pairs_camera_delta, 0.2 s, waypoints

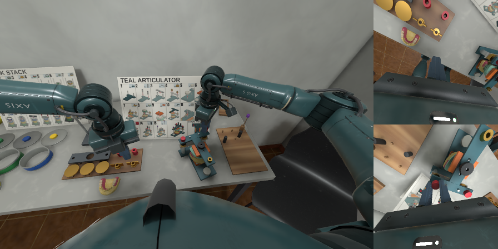R 76 13 548, 0 70 72, -51 61 -60, 18. L -192 98 436, 0 70 72, 92 -29 28, 0. Base. Head -8 46. Camera 534, 0 -69 -72

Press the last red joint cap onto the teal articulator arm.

R: position x=+0 y=+4 z=+2 grip=-18 | L: position x=+0 y=+0 z=+0 | base forward=+0 left=+0 turn_left=+0.0
